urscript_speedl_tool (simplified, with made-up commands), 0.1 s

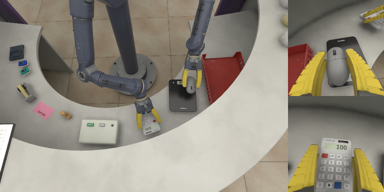R -18 1021 222, 25 66 -71, -94 0 -33, 95. L 231 990 445, -7 60 -80, -100 0 9, 56. Camera 1840, -5 93 36, 100 5 0

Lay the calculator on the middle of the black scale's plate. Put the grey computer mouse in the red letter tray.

right: speedl(in_tool([-0.012, -0.149, -0.046, 0.18, 0.00, -0.15]), a=5)
right: rq_move(64)
left: speedl(in_tool([-0.058, -0.083, -0.129, -0.13, -0.01, 0.10]), a=5)
left: rq_move(151)
